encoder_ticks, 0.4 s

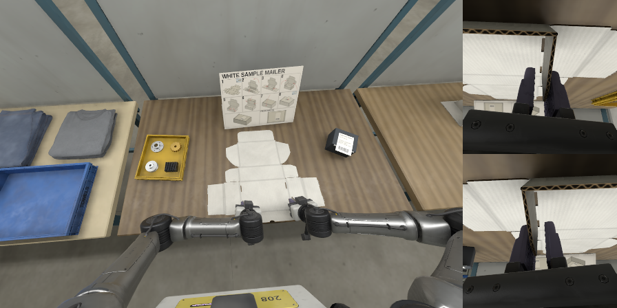R joints 44 68 -107 134 2 -65 86, 278 -288 76, 44 0 -90, -14 99 -7, 16. L joints 26 8 -87 112 1 -104 79, 277 -69 76, 44 0 -90, 13 99 7, 16. Torso joints 479. Base. Head -4 66. Camera 219 -4 785, 41 -3 -91, -7 -100 0
2549,2819,834,3574,2076,1306,3032,16,2346,2136,1060,3318,2055,865,2942,16,479,0,0,2048,2002,2799

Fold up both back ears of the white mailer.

2608,2872,879,3600,2299,1328,3037,34,2313,2140,1177,3371,2139,806,2989,34,479,0,0,2048,2002,2799
